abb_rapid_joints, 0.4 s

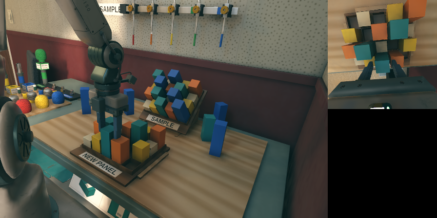R joints -55 16 -42 138 20 31 -4, 370 91 110, 1 0 -100, 0 -100 0, 54. Torso joints 525. Base. Camera 10 -317 408, 79 49 -38, 55 -83 7
MoveAbsJ [-54.8,15.6,-42.1,138.4,20.5,31.2,-3.8], vmax, fine, tool0;
g_MoveTo 54.0;
Set_torso [524.9];
Set_base [0.0,0.0,0.0];

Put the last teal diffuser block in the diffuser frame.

MoveAbsJ [-56.7,11.9,-45.4,135.0,14.0,37.1,-0.5], vmax, fine, tool0;
Set_base [0.1,0.0,0.0];
